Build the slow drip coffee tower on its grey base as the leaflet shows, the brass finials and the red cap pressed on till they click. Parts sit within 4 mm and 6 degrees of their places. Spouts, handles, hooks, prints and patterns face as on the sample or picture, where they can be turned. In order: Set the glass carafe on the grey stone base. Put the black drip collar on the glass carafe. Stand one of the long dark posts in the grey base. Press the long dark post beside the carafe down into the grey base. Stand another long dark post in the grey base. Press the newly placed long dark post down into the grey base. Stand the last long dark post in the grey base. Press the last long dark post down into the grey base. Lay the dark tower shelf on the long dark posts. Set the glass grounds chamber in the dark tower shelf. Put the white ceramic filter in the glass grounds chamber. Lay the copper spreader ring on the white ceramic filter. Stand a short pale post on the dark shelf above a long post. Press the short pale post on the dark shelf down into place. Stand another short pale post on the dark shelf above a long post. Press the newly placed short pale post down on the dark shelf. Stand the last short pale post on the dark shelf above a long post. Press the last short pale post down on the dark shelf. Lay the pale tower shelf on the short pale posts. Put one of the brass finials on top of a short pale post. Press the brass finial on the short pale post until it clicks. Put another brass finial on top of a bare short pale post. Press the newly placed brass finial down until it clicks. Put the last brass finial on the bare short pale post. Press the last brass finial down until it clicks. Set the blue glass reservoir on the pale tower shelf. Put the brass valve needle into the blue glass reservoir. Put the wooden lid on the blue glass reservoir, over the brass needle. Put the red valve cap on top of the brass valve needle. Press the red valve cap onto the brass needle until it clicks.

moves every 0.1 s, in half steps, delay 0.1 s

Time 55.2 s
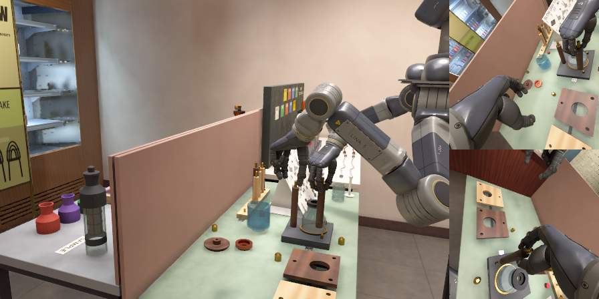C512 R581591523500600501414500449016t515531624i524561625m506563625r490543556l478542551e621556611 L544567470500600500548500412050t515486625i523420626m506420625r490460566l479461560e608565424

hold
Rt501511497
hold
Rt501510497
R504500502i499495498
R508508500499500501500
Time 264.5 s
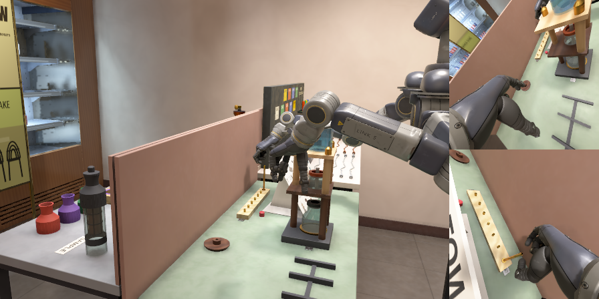C512 R548605652500600500403500476019t516523607i517570608m506544574r490540566l478539560e644564632 L544573470500600501548501412096t515510624i524397625m506397625r490460566l479461560e616546407

hold
L503500500499498501500
L503498500
hold
hold
hold
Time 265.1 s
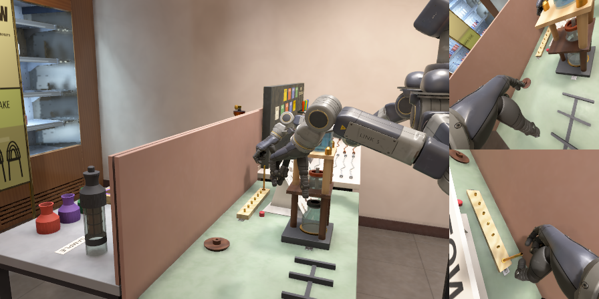C512 R548605652500600500403500476019t516523607i517570608m506544574r490540566l478539560e644564632 L544574470500600500549500413096t515510624i524397625m506397625r490460566l479461560e617546407

hold
hold
R501498501
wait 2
R501508501t500502500i500498500
R500518503t501505500i501495500
R500526500
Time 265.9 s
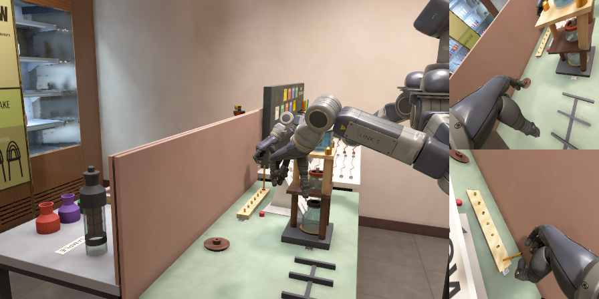C512 R548607652500600500403500476017t516524607i517569608m506544574r490540566l478539560e643564632 L544574470500600500549500413096t515510624i524397625m506397625r490460566l479461560e617546407

R501530499i501495500
R503526500i500496500
R501516501t500502500
R503506500t500502500
hold
